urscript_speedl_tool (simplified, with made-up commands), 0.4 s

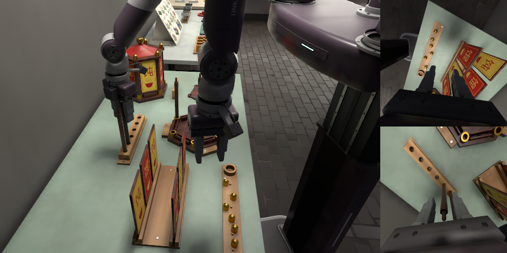R -209 495 734, -1 100 0, 82 1 -57, 42. L 48 416 459, -1 100 0, -99 -1 -16, 40. Base. Camera 646, 1 59 81, 100 -1 0

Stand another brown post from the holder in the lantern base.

right: speedl(in_tool([0.001, 0.002, 0.000, 0.00, 0.00, 0.00]), a=5)
right: rq_move(250)
left: speedl(in_tool([0.000, 0.000, 0.000, 0.00, 0.00, 0.00]), a=5)
left: rq_move(147)
set_base([0.000, 0.000, 0.000])
